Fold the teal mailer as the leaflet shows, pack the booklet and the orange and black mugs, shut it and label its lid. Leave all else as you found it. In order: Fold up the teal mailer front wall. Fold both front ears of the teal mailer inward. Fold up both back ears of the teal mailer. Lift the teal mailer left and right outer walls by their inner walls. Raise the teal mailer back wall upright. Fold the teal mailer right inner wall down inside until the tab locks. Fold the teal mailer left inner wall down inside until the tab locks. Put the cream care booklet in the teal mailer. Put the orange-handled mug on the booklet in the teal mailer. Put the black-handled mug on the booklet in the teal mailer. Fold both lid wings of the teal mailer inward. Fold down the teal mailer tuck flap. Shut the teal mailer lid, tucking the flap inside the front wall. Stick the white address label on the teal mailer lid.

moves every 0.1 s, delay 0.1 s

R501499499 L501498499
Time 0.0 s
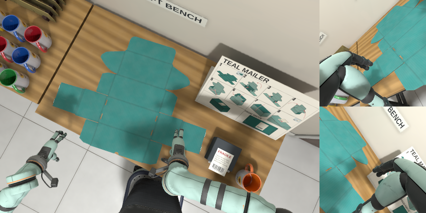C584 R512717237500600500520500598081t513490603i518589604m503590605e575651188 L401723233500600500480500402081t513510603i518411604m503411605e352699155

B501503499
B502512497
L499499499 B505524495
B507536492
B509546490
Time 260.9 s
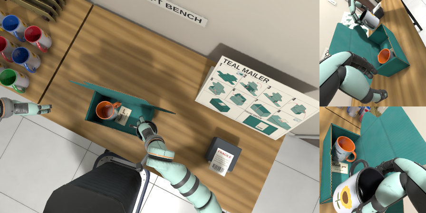C584 R482719251500600499453501588075t512495604i518582605m503583605e543691175 L388709268499599514400500495035t512485605i517437606m504438605e305666222

R470499529
R476500521
R487499510
R497498502
hold
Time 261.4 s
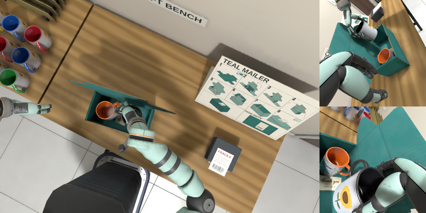C584 R469719263501600499453501588075t512495604i518582605m503583605e530692191 L388710268499599514400500495035t512485605i517437606m504438605e305666222

hold
hold
hold
hold
R501498499t502528502i499480501
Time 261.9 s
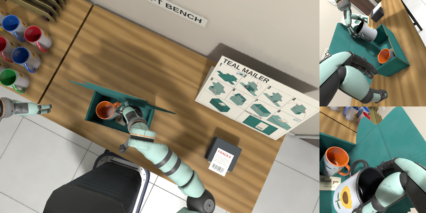C584 R470719263500600500453500588075t512495604i518582605m503583605e531693191 L388710268499599514400500495035t512485605i517437606m504438605e305666222

hold
hold
hold
R500510498
R500523498
R500534498
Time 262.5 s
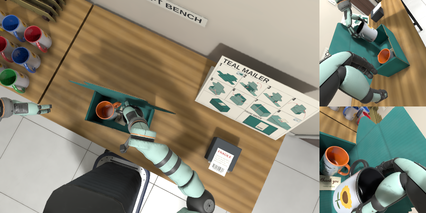C584 R470720263500600500453500588075t513495604i518582605m503583605e530694190 L388709268499599514400500495035t512485605i517437606m504438605e305666222

R500542498
R501546498
R501544499
R501533499t500527502m501487500
R500521498
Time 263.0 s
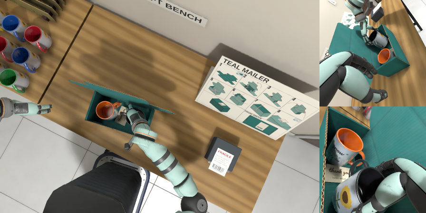C584 R470743263500600500453500588075t513495604i518582605m503583605e526706184 L388710268499599514400500495035t512485605i517437606m504438605e305666222

R500511498
R500505499
hold
hold
hold
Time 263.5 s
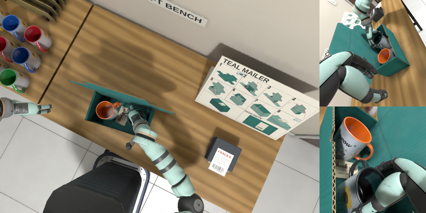C584 R470753263500600500453500588075t512495604i518582605m503583605e524709183 L388709268499599514400500495035t512485605i517437606m504438605e305666222

Rt500513502i499490501m501493500
Rt499500500i500500501m500499500
Rt500499500i500501500m500501500
R500493499t500499500i500501500m500502500
R500476499t500499500i500501500m500502500
R501460498t500499500i500503500m500503500
R501458498t500493497i500509497m500508498
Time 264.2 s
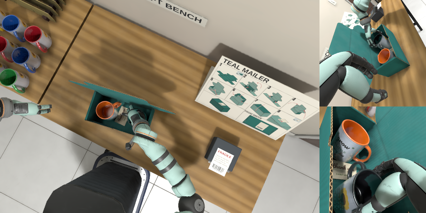C584 R470748263500600500453500588080t512492604i518584605m503585605e525707184 L388710268499599514400500495035t512485605i517437606m504438605e305666222

R500465499t501493496i500510496m500509497e504487507
R501480499t500494497i500507497e501494504
hold
Rt500499500
hold
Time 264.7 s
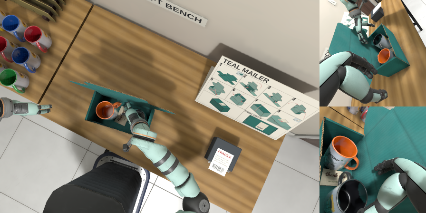C584 R470734263500600500453500588081t513484600i518594601m503594603e528702186 L388710268499599514400500495035t512485605i517437606m504438605e305666222

R500498499t501500500
Rt502500499
Rt502500500i500499501
Rt500501501i500497502m500498501
Rt499503502i500496502m500497502
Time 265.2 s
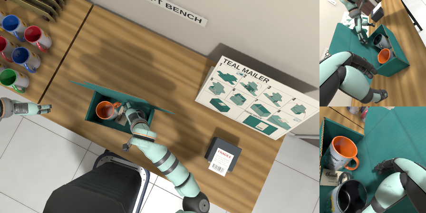C584 R470734263500600500453500588081t514485600i518594601m503595602e528702187 L388710268499599514400500495035t512485605i517437606m504438605e305666222

Rt499505502i500495502m500496502
Rt499504502m500496502
hold
hold
hold
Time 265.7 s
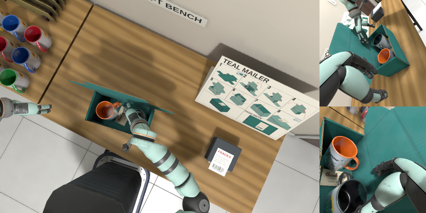C584 R470734263500600500453500588081t513488603i518589604m503590605e528702187 L388710268499599514400500495035t512485605i517437606m504438605e305666222

R506488492t500503501i500493502m500497500 L504498500500504500500t500502500i500497500m500497501
R512477485501498500500t500508501i500490501m500491500 L509499502500509500500t500508500i500492500m500492501
R517473483501492500500t500511501i500491501m500490500 L513499504500513500500t500513500i500487500m500486501
R520475484501486500500t500507501i500495500m500495500 L516499505500515500500t500514500i500487500m500487500
R519480488501483499500t500501500 L516499505500516500500
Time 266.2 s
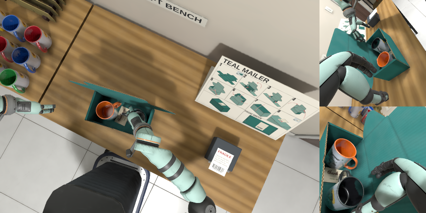C584 R474727258500600501448499586073t513496604i518580605m503582605e534697183 L391710270501599514400500507048t512491605i517430606m504431606e308670226

R517485491502482499500t500506501i500495501m500497500 L516499506501517500500
R516487494502481500500t500502500i500499500m500498500 L516499506501517500500
R515489494501481499500t500505500i500497500 L515499506500516500500m500499500
R515490494502482499500t500510500i500494500m500497500 L515500508500516500500
R514490494502482499500t499499500i500502500m500499500 L516499510501516500500
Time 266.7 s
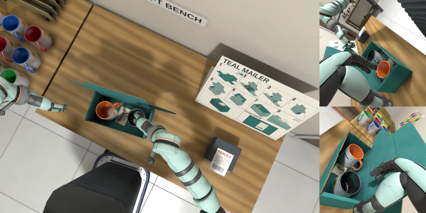C584 R484719254501600505422498563064t513501605i518577605m503579605e540691179 L400710273505599513407500538066t512500605i517422606m504422605e320676236

R515490494502482499500 L516499513501516500500
R514490494502482499500m500501500 L516500517500516500500
R514490496501482499500 L517500525500516500500
R514491497501482499500 L517500532501516500500
R514492500502482499500 L515500531501513500500
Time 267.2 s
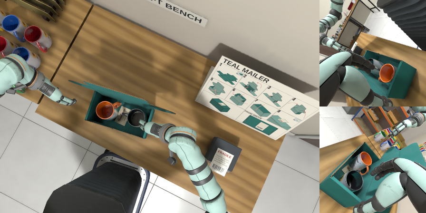C584 R491714251500600509406497533065t512501605i518578606m503578605e542687178 L409711283509599510424501565066t512501605i517422606m504422606e337678246

R513492503502482499500 L511500525501510500500
R511493508502482499500 L506499514
R509495514502482499500 L501498504501501501500
R507497523502482498500
R505498529502482498500
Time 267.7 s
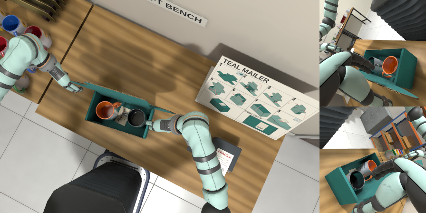C584 R499711256498599512400498498065t512501605i518578605m503578605e539684185 L414711294511599509435500576066t512501605i517422606m504422606e354675252

R504499528502485499500
R503500522502489499500
R502500511501494498500
hold
hold
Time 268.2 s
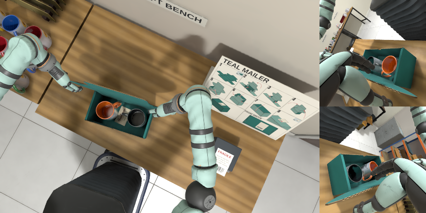C584 R501712269496599514404500474065t512501605i518578605m503578605e528678200 L414712295510599509435500576066t512501605i517422606m504422606e354675252

hold
hold
hold
R499498499
hold
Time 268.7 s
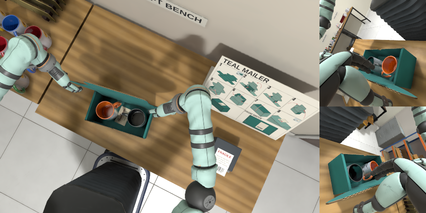C584 R501712268497599514404500474065t512501605i518578605m503578605e528678200 L414711294510599509435500576066t512501605i517422606m504422606e354675252

hold
R499499498
hold
hold
R499505499500499500500t500503500i500496500m500495500 L501505499501502500500t500496500i500503500m500505500
R499512499500498500500 L503513498501504499500
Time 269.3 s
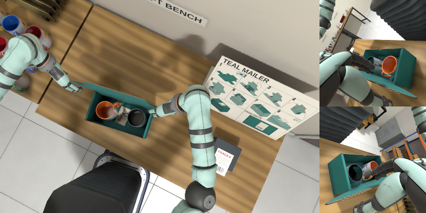C584 R501712268497599514403500474065t512501605i518578605m503578605e528678200 L414711294510599509435500576066t512501605i517422606m504422606e354675252

R498518499i500496500m500495500 L503518498
R497520500t500502500i500496500m500495500 L503520499t500496500i500503500m500505500
R497518500t500502500i500496500m500495500 L503519498t500496500i500503500m500505500
R497514499501501500500i500496500m500495500 L502515498500499501500t500496500i500503500m500505500
R497509496500507500500t500503500i500495500m500495500 L500508496500493501500t500496500i500503500m500505500
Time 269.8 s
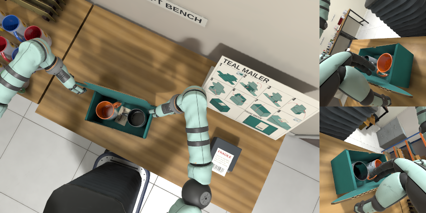C584 R500721269496599514404500472055t513504605i518572605m503571605e525683200 L416722294511599509438500578055t512495605i517426606m504429606e357680251

R498504494499513501500i500495500m500495500 L498504493499487500500t500496500i500503500m500505500
R498500492499515501500i500495500m500495500 L498500492499485500500t500496500i500503500m500505500
R497499491499516500500t500503500i500495500m500495500 L497499491499484500500t500496500i500504500m500506500
R496499490499516500500i500495500m500495500 L498499489499483500500t500496500i500504500m500506500
R495499489500516500500i500495500m500495500 L499499488500483500500t500496500i500504500m500506500
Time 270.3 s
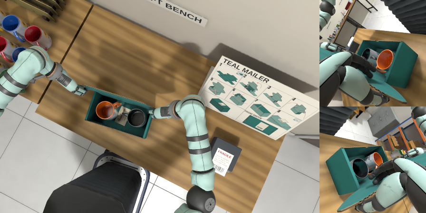C584 R498725266499599513400500494046t512507605i518566605m504564605e530688193 L415725292508599510422500562044t512490605i517430606m504436606e349684249

R493499488503515500500t501503500i500494500m500495500 L499499487503485499500t501496500i500505500m500506500
R492499488507513500500t501504500i500494500m500495500 L500499485506486497500t501496500i500505500m500506500
R491500487511511498500i500494500m500494500e508518476 L501499484509488495500t501495500i500506500m500506500
R489500487514508497500t501504500i500494500m500494500e506520476 L502499483512491494500i500506500m500507499
R489499488515504497500t501499500i500494500m500494500 L503499483514495494500t501500500i500506500m500507499
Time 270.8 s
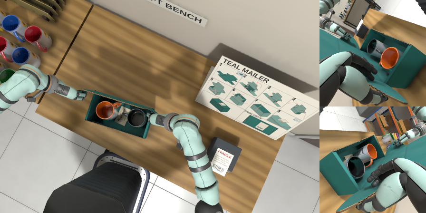C584 R495725261505597522402500521036t512509605i518557606m504557606e537694181 L415725285508598520407500538034t511488605i517438606m504444606e335688242

R489500490514501497500i500494500m500494500 L503500485514499495500i500507500m500506500e485507488
R490500492513500497500i500494500m500494500 L504500487512500495500i500507500m500505500
R491500493512500498500t501500500i500494500m500494500 L504500489511500496500i500507500m500505500
R492500494510500498500i500494500m500494500 L504500490510500496500i500507500m500506500
R493500495508500498500i500493500m500494500 L504500491509500497500i500507500m500506500
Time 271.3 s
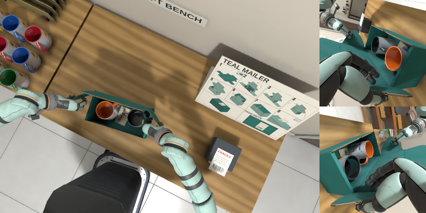C584 R490725257511588546403500524029t512507605i518549606m504548606e538703170 L417725279516589544406500534026t511489605i517447606m504452606e326692235

R494500497508500498500t501508500i500496499m500498499 L504499493508500497500i500507500
R494500498507500498500t502518498i499492496m500497497 L503499495507500497500i500507499
R494500498506500498500t502526495i499489493m500496496 L504500495506500498500t502487498i500506497m500502498
R495499498505500499500t502525495i499489494m500495497 L504500496505500499500t502478496i500510495m500505497
Rt502522494i499492496m500493498 L502499497503500499500t503472493i499512493m500507496
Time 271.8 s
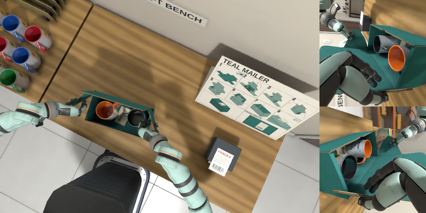C584 R486725256514580558403500524009t513518604i517538602m504542603e537708166 L420725276520580556406500534017t512488605i517458605m504459605e324697231

R498499499501500500500t502512497i499493499m500493499 Li499509495
Rt502509498i499494499m501493499 L500499499t502482494i499508497m501510496
Rt503512497i499492497m502492498 Lt503482494i498507498m502512495
Rt503516495i499491495m502492496
Rt504519493i499490494 Lt503479493i499509496m502512494
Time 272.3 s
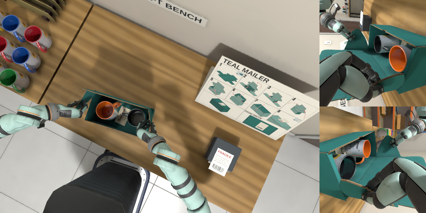C584 R485725256515579560403500524000t512524604i516534602m504538604e536709165 L420725275521579558406500534000t512475603i517466602m503460605e324698231

Ri499491495 Li499508496
R499498501501501500500t505523492m501492496 L501499500501499500500
R497496503504502499500 L504497500504498499500
R493495504507503498500 L508495499506497498500
R490493505508504498500 L511493499507497497500
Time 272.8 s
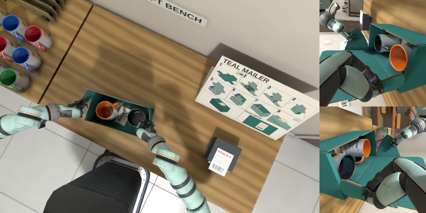C584 R485725257516577562403500525000t511524604i517532602m503538605e536709166 L421725276521577560406500533000t511476604i517467602m503462606e325698230

R489494505506504498500 L512493498507498497500
R488496503i498490494 L512495496
R489499500503500499500 L509499494503500499500t503478492m501507495
R493502495505498499500 L503502492504501499500
R496507490507497498500i498488493m501495497 L498507489507502498500
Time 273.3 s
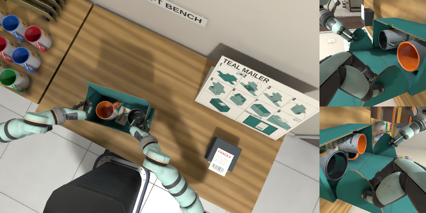C584 R480723260521571568404500530000t513524604i517535603m503535604e531714167 L427723275522570568405500530000t513476604i517466603m504465604e329704230

R496511487510496497500 L496511486510504497500
R496514486511496496500 L496514486512505497500
R496515487512496495500e492516472 L496516487512504497500i499510494m500505496
R497517489512496495500i498487492m501496497e492514472 L496517489512504497500
R498518490512495495500e494510474 L497518490512505497500
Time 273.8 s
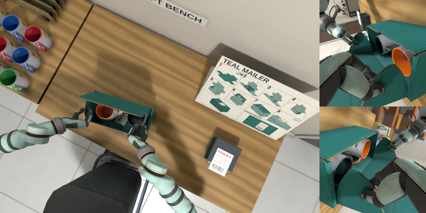C584 R477729253520556580403501523000t514525604i517535603m504534603e529721155 L425729269529556578407499536000t513475604i517465603m504465604e324711219

R498517492511496496500 L497517492511504498500
R499515494509497496500i498486492m501497499 L498515494509503498500
R499510496506498497500 L499510496506502499500
R500504499 L499504498503501500500
R500501500500499500500 Lt501479492i499512493m500504498
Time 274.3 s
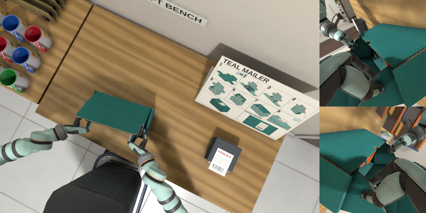C584 R476736250518539590402505518000t514525604i517536603m503534604e526725144 L424737265536540584409495542000t513475604i517464603m504465603e321716210

hold
Rt501521492i498485491
Lt500489497i499506497m500502499
Lt500501500i500501500m501500500
L499498494500502500500i500499500m501499500
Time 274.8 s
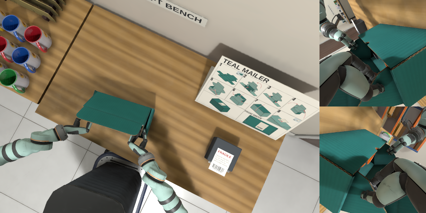C584 R476737250518539590402505517000t513525604i517535603m503534604e526724144 L424737265537539585409495542000t513475604i518464603m503465603e321716210

L496497487501505501500t500501500i498498500m501498500
L491494482501506503500t500501499i499497500m500497499
L485491480498507504500t500501499i500495500m500496500
L481489486493505504500t500506500i501481501m500487501
L479487499487500505500t500511500i500477501m500478502e482462515
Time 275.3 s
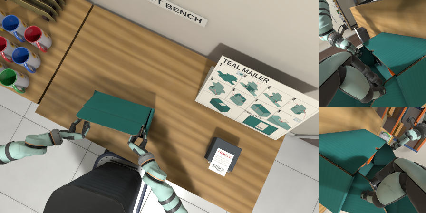C584 R476737250518539590402505517000t513525604i517535603m503534604e526724144 L421736259541540582413492548003t513479604i517465603m504463603e314708211

L478485507484497505500t500515501i500474502m500477502e486459517
L478485508483496504500t500517500i500476501m500478501
L481485508483495503500t499517501i500479501m500481501
L485484507483493503500t499511500m499484500
L490482506484491503500t500504500
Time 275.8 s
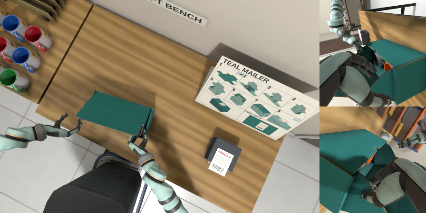C584 R476737250518539590402505517000t513525604i517535603m503534604e526724144 L409729260535565567412499547054t513498604i518430605m504433605e307686218

L495481505485490502500t500498500
L498481505485489501500t500496500
Ri497484490 L500481505485489500500m500499500
L500481505486489500500
L500481505486488501500
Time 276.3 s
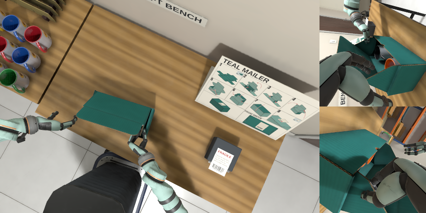C584 R476737250518539590402505517000t513525604i517535603m503534604e526724144 L405720263521584550404507528065t513500605i517422606m503423605e307676223

L501481505486488501500
L502481505487488501500
Rt500520493 L502481505487488500500
L504481506486488499500
L506481506486488499500
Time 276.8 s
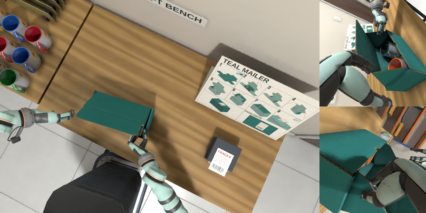C584 R476737250518539590402505517000t513525604i517535603m503534604e526724144 L406711265511595530401510503064t513499605i517422606m503422605e310669228

L508481506487487499500
L511481506488487498500
L514481506488487497500
L516481506488487497500
L518481506489486497500
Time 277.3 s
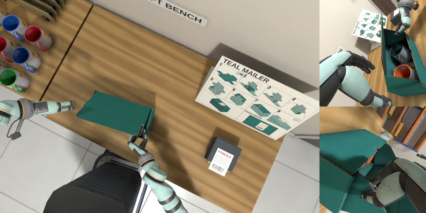C584 R476737250518539590402505517000t513524604i517535603m503534604e526724144 L411701268509599507404511476064t513499605i517422606m503422605e316665235

L521482505489486497500
L524484505489486496500
L530489502490486496500
L538494499490487497500
L545501497491488497500
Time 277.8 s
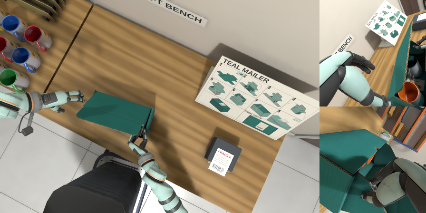C584 R476737250518539590402505517000t513524604i517535603m503534604e526724144 L424693270516598489414508450064t513499605i517422606m503422605e327663243

L549507494492489497500
L547512492493491497500
L539517491495493498500
L526518493497495498500
L510517494
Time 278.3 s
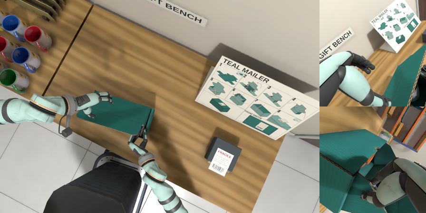C584 R476737250518539590402505517000t513524604i517535603m503534604e526724144 L449698267522595478425502434064t513499605i517422606m503422605e348666252

L500512496
L498505498
L498500499500500500500
hold
hold
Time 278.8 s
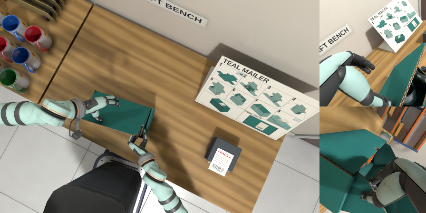C584 R476737250518539590402505517000t513524604i517535603m503534604e526724144 L452704266524594477427502432064t513499605i517422606m503422605e350670252

L498504495
L497509491
L496513487
L495517485t500501500
Ri497483489 L495521486
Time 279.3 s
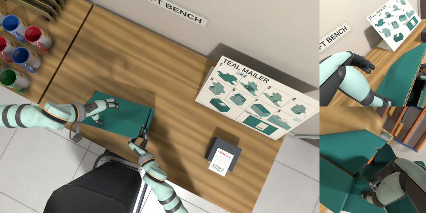C584 R476737250518539590402505517000t513524604i517535603m503534604e526724144 L451707263524594477427502432064t513498605i517422606m503422605e349672251

L496523489501500499500
L497520492506500498500
L498516494512500497500t500501500
L499511496516499495500
L499508497517500494500
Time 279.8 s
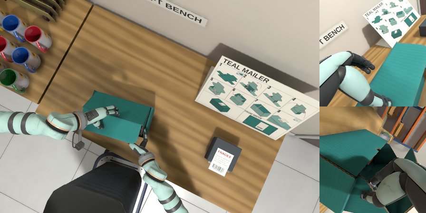C584 R476737250517539590402505517000t514524604i517535603m503534604e526724144 L449716259525595482427507432064t512499605i517422606m503422605e346680249

L499505497515500494500
L499504498512500495500
L499503499508500497500
hold
hold
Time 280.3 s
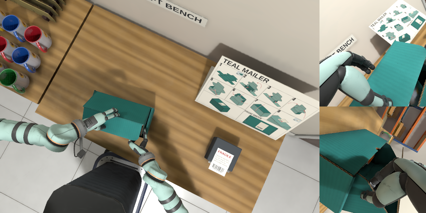C584 R477737250518539590402505517000t514524604i517535603m503534604e526724144 L449720259533594507428530437065t513500605i517422606m503422605e343689245

Rt499516495i498487492m501498498 L500501499
R498498497t499505499i499495498m500499500 L500501498502500500500
R497498490500497499500t500499500i500501500m500501500 L499502497t499500499
R495498483500495498500t500499500 L499502497502500499500
R494498475500492497500t500499500i500502501m499502500
